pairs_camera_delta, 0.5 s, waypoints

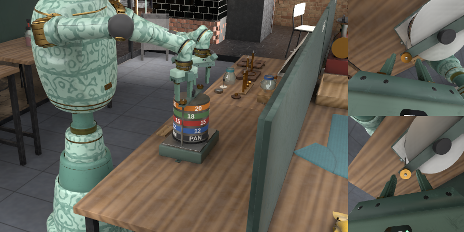R 39 -82 1713, -1 91 41, 77 -25 58, 52. L 121 -158 1889, -2 92 40, -93 13 -34, 52. Base. Camera 888, 2 -92 -39

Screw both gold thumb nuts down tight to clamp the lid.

R: position x=-37 y=-22 z=-72 rotation rx=+0.0 ry=-0.1 rz=+0.0 | L: position x=+16 y=-71 z=+41 rotation rx=+0.0 ry=-0.1 rz=+0.1
